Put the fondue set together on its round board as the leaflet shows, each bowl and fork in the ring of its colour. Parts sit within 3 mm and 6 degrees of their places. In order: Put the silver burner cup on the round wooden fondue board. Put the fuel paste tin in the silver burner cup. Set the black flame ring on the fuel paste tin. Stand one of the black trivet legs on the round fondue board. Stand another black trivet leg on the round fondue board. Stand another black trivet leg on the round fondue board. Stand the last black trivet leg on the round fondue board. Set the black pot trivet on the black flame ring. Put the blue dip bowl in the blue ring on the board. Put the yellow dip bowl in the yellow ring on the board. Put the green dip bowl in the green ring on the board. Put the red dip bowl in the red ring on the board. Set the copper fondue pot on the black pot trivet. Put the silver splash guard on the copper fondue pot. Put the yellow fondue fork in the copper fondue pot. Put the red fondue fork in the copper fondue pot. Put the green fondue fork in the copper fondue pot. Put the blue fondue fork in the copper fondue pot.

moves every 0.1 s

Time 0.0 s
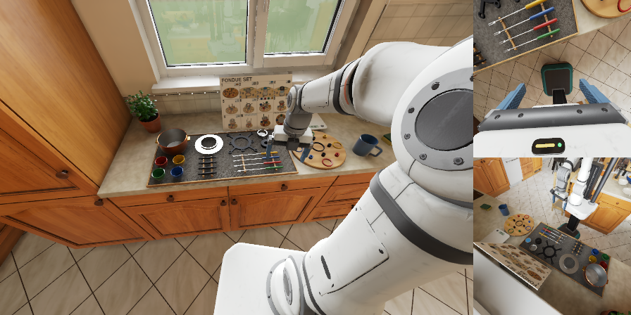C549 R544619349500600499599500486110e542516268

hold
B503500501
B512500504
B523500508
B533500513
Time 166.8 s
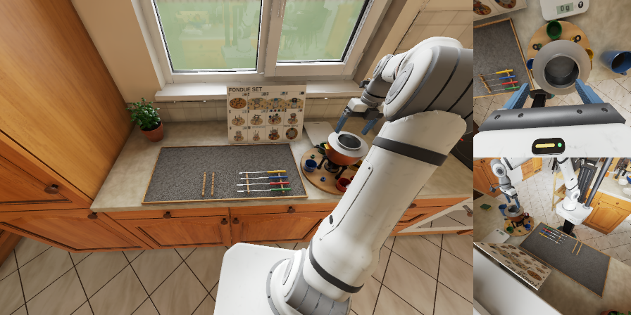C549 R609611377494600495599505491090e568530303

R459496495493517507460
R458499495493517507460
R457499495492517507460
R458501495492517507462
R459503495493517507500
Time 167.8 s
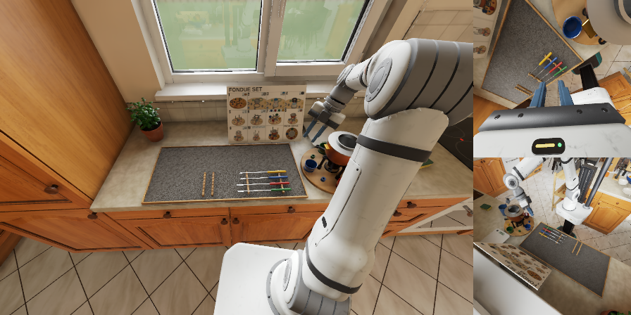C549 R569617373463591482572516432025e560528303

R473528497493517507500
R474531498493516507500
R475532498494516506500
R475531498494517506500
R475531498493517507500
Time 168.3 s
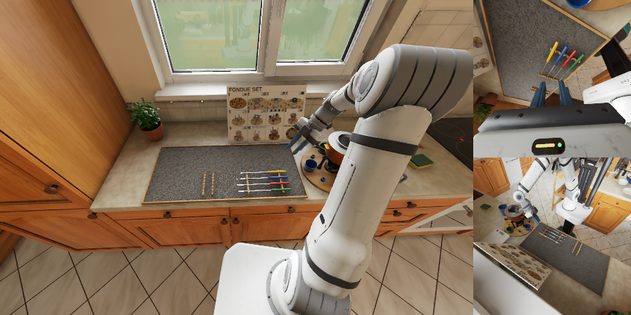C549 R555633371448584485546512412025e560531308

R475531499493517507500
R476532499493517506500
R475531499493517506500
R476531499493517506500
R478529500494515506500
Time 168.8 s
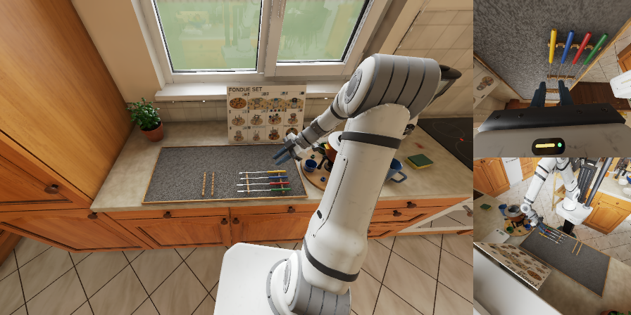C549 R542649371435576492516503401025e561536316

R482526499496513505500
R490521499498508503500
R496516499499503501500
R500509500
R500503500
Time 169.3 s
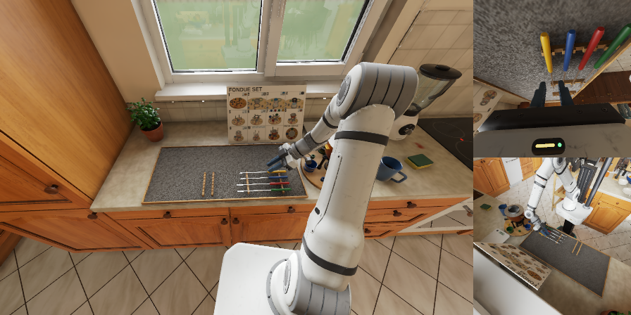C549 R537660371431572497504499400025e562541322

hold
hold
hold
R500507500
R499514500
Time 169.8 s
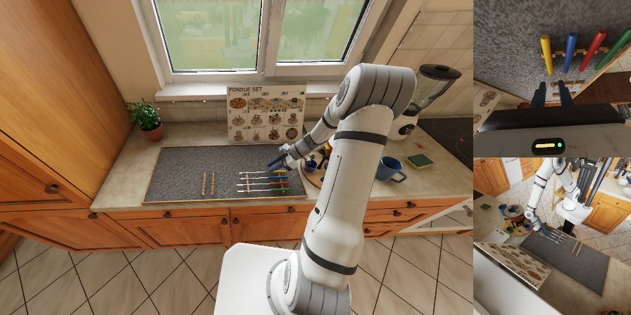C549 R537661371431572497504499400025e562542323

R499517501
R500515501
R500513500
R500510500
R500506500
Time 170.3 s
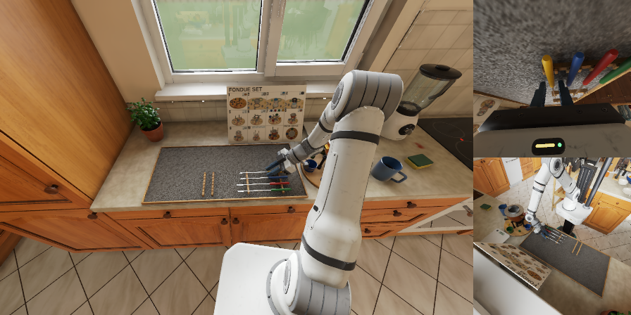C549 R537668371431572497504499400025e564546327

hold
R500500499
hold
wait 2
R500500500500500499484
hold
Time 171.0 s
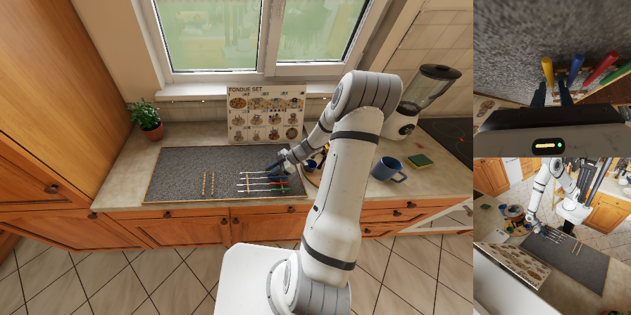C549 R537669371432573497504499400022e564546327

hold
hold
hold
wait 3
R500489500
R500479500
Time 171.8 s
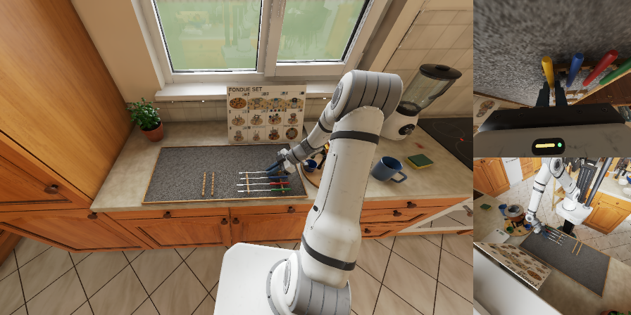C549 R537667371432573497504499400010e563545326

R502472500502499500500
R505471501504497499500
R511468502507493498500
R516466504510489497500
R519464504513487496500
